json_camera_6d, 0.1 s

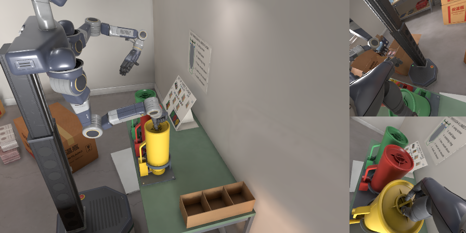R -95 50 1319, -1 80 60, 22 -58 78, 5, tips 15 33 125, 15 62 125, 6 44 74, -10 40 66, -21 39 60. L -294 -302 1580, -8 79 61, 51 -49 70, 96, tips 15 36 106, 21 -130 107, 4 -131 108, -13 -131 105, -31 -125 84. Base. Camera 1779, 2 -82 -57
{"right": {"position": [-0.095, 0.050, 1.319], "rotation": [-0.975, -0.142, 0.172, 0.223, -0.580, 0.783], "gripper": 0.005, "thumb": [0.015, 0.033, 0.125], "index": [0.015, 0.062, 0.125], "middle": [0.006, 0.044, 0.074], "ring": [-0.010, 0.040, 0.066], "little": [-0.021, 0.039, 0.060]}, "left": {"position": [-0.294, -0.302, 1.580], "rotation": [-0.855, -0.372, 0.360, 0.511, -0.494, 0.704], "gripper": 0.096, "thumb": [0.015, 0.036, 0.106], "index": [0.021, -0.130, 0.107], "middle": [0.004, -0.131, 0.108], "ring": [-0.013, -0.131, 0.105], "little": [-0.031, -0.125, 0.084]}, "base": [0.000, 0.000, 0.000]}

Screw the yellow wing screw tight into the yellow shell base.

{"right": {"position": [-0.093, 0.054, 1.315], "rotation": [-0.820, -0.339, 0.461, 0.572, -0.486, 0.661], "gripper": 0.006, "thumb": [0.016, 0.032, 0.124], "index": [0.016, 0.063, 0.126], "middle": [0.006, 0.044, 0.074], "ring": [-0.010, 0.040, 0.065], "little": [-0.022, 0.039, 0.060]}, "left": {"position": [-0.293, -0.302, 1.580], "rotation": [-0.855, -0.373, 0.360, 0.511, -0.494, 0.703], "gripper": 0.096, "thumb": [0.015, 0.036, 0.106], "index": [0.021, -0.130, 0.107], "middle": [0.004, -0.131, 0.107], "ring": [-0.012, -0.130, 0.105], "little": [-0.031, -0.125, 0.084]}, "base": [0.000, 0.000, 0.000]}
